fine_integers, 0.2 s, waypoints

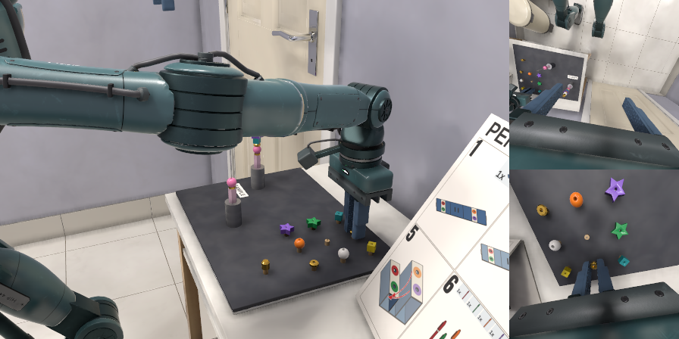R 613 -175 792, -1 -1 -100, -4 100 -1, 13. L 384 161 1130, 0 0 -100, 0 100 0, 110. Base. Camera 261 -740 1210, 28 86 -43, 95 -32 -3
61300,-17493,79176,693,-31355,146,1265,38442,16110,113008,-24,31412,-1,11000,0,0,0

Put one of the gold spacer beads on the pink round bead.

61300,-17493,79976,673,-31390,120,966,38443,16110,113009,-24,31412,-2,11000,23,11,4
